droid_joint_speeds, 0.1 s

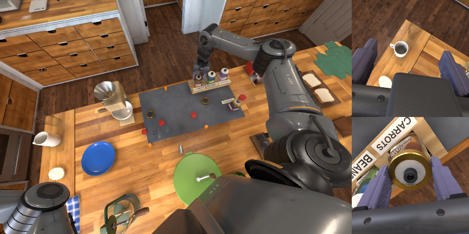R joints 80 55 -94 62 -77 0 149, 530 -509 1029, 0 0 -100, 80 61 0, 58. L joints 64 11 21 83 11 -104 -34, 685 472 1423, 71 0 -70, 0 -100 0, 94. Torso joints 579. Base. Head -39 69. Camera 203 -36 1687, 28 -23 -93, -63 -77 0

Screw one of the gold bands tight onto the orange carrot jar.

[0.02, -0.01, -0.03, 0.00, 0.00, 0.00, -0.22, 0.44, 0.00, 0.00, 0.00, 0.00, 0.00, 0.00, 0.00, 0.00, 0.000, 0.000, 0.000, 0.00, 0.00, 0.00]
